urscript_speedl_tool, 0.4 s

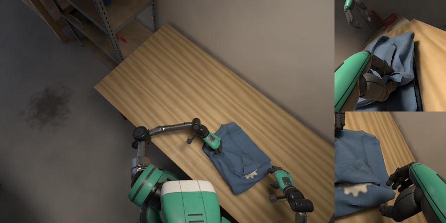R 534 1077 -9, 0 100 0, 4 0 100, 40, tips 15 20 124, 21 74 126, 4 75 125, -12 74 121, -28 76 109. L 286 1216 143, 28 89 -35, -72 44 54, 2, tips 17 -43 123, 23 -59 126, 5 -60 126, -13 -54 122, -28 -54 109. Base. Camera 2077, 0 95 31, 100 0 0

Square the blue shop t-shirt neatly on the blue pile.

speedl(in_tool([0.028, 0.004, 0.017, 0.02, 0.00, -0.20]), a=5) # right
rq_move(148) # right
set_thumb([0.000, -0.003, 0.000]) # right
set_index([0.000, 0.000, 0.000]) # right
set_middle([0.000, 0.000, 0.000]) # right
set_ring([0.000, 0.000, 0.000]) # right
set_little([0.000, 0.004, 0.000]) # right
speedl(in_tool([0.000, 0.000, 0.000, 0.00, 0.00, 0.00]), a=5) # left
rq_move(255) # left
set_thumb([0.000, 0.000, 0.000]) # left
set_index([0.000, 0.000, 0.000]) # left
set_middle([0.000, 0.000, 0.000]) # left
set_ring([0.000, 0.000, 0.000]) # left
set_little([0.000, 0.000, 0.000]) # left
set_base([0.000, 0.000, 0.000])
